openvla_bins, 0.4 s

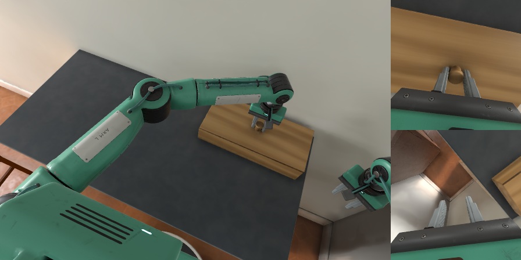R 443 203 737, -6 52 85, -54 -73 41, 41. L 236 -15 909, -5 51 86, -90 -39 18, 30. Base. Camera 1706, 5 -52 -85

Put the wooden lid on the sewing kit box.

128 128 128 128 128 128 95 127 130 131 128 128 128 46 128 128 128
